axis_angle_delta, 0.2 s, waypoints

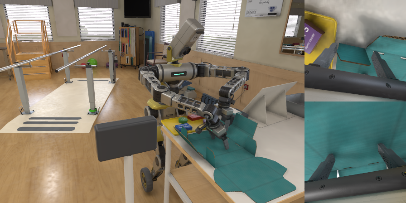R 578 17 818, -2 43 -90, -100 -4 0, 98. L 465 109 844, 0 0 -100, 100 4 0, 79. Base. Camera 1340 -657 1399, -88 33 -35, 35 94 1

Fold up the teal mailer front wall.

right position: 0.0 0.0 -1.5; rotation: -1.00 0.00 0.02 0.6
left position: 0.9 0.1 0.9; rotation: -0.25 0.96 0.13 0.1
base: 0.0 0.0 0.0
